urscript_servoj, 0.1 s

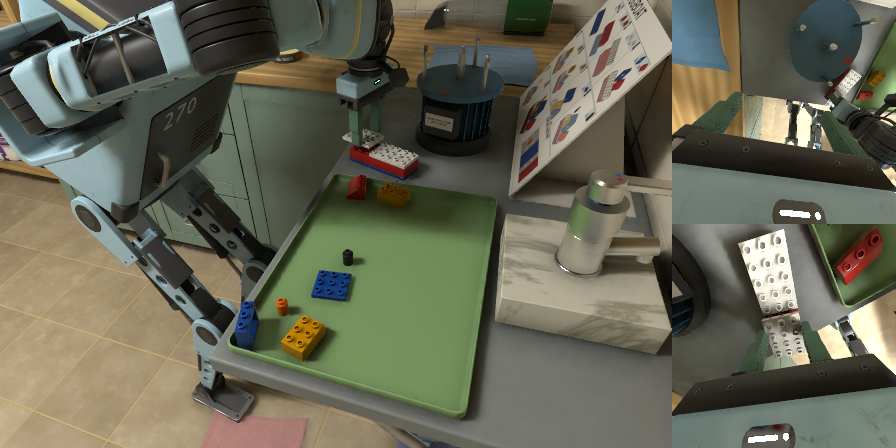R joints 139 -2 -105 90 110 -76 103, 432 84 56, -1 0 -100, -29 -96 0, 47. L joints 159 47 -99 88 -63 111 -135, 483 294 301, 0 0 -100, 0 -100 0, 110. Torso joints 377. Camera 717 -649 475, -34 69 -63, 91 40 -5
servoj([2.4195, -0.0272, -1.8310, 1.5672, 1.9281, -1.3188, 1.7953]) # right
rq_move(147) # right
servoj([2.7774, 0.8139, -1.7203, 1.5423, -1.0914, 1.9388, -2.3586]) # left
rq_move(0) # left
set_torso([0.377])

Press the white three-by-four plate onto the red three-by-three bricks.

servoj([2.4096, -0.0293, -1.8377, 1.5683, 1.9185, -1.3110, 1.7983]) # right
rq_move(170) # right
